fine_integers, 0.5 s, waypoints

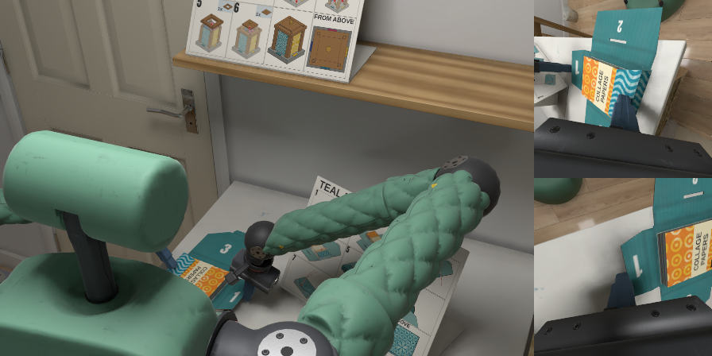R 667 41 823, 7 27 -96, 24 93 28, 0. L 714 264 837, -15 -60 -79, 19 76 -62, 0. Base. Camera -504 -428 2065, 77 26 -58, 29 -96 -5
66714,4113,82306,3863,30497,4337,0,71422,26426,83729,-3577,-28756,9927,0,0,0,0

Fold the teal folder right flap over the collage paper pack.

67191,5889,82496,3692,28947,9426,47,71282,26430,83108,-3546,-28748,9864,0,2,8,4
